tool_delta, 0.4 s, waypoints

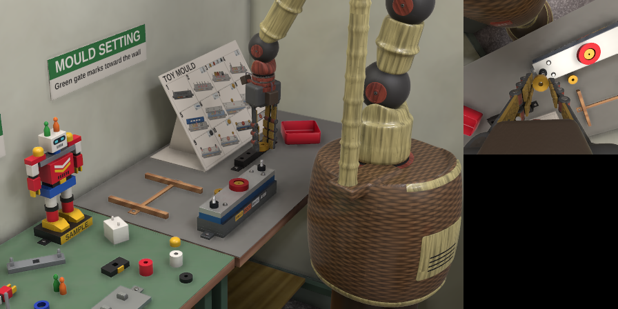R 89 861 1971, 1 100 0, -79 1 -62, 33. Base. Camera 1017, 0 42 91, 100 0 0

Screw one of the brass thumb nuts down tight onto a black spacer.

R504506513500500497490 B500500500
